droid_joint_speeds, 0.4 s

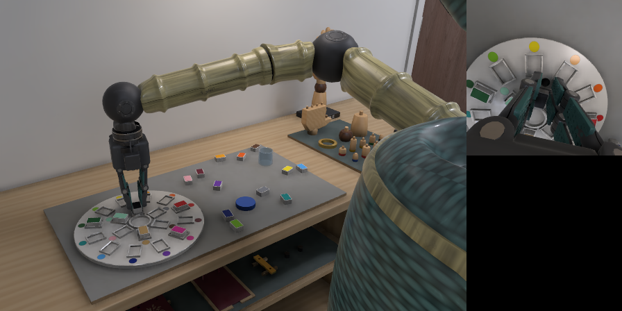R joints 105 5 78 88 106 81 90, 695 231 50, 0 0 -100, -17 -99 0, 19. Torso joints 472. Camera -166 452 578, 78 -44 -44, -49 -87 0

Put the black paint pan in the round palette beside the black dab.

[-0.01, 0.00, -0.01, 0.00, -0.01, -0.01, 0.00, 0.86, 0.000]
